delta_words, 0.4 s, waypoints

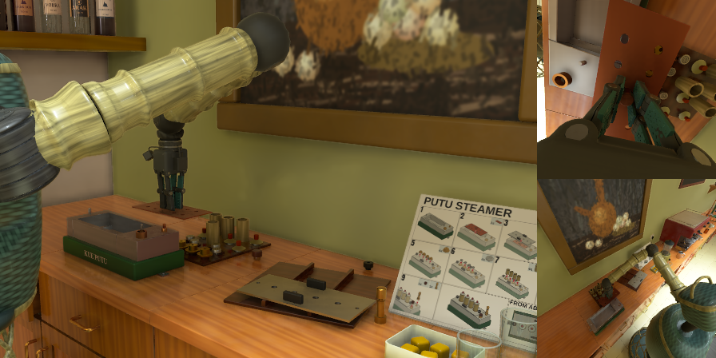R -265 367 1585, 0 100 0, 65 1 76, 17. Base. Camera 536, 0 19 98, 100 -1 0

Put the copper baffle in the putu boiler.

R left 157 up 20 away 25 cw 1 close 7 B500500500
